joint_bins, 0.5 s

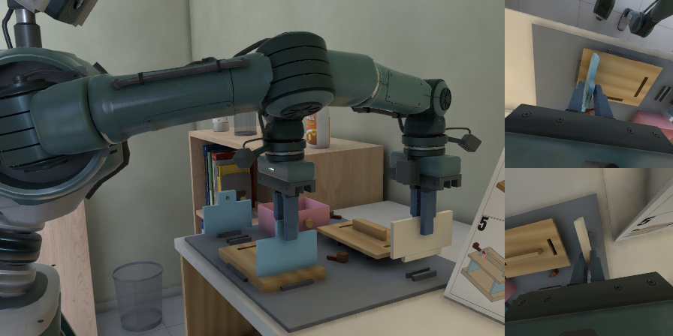R joints 100 20 -114 52 -70 80 19, 617 -197 97, 1 0 -100, 15 -99 1, 7. L joints 98 -8 -98 77 -80 83 -88, 403 -127 97, 0 0 -100, -14 99 0, 19. Torso joints 427. Base. Camera 122 -857 347, 29 94 -18, 95 -30 -4

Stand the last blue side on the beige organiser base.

133 128 127 135 130 129 163 0 140 140 139 140 137 139 129 66 128 128 128 128
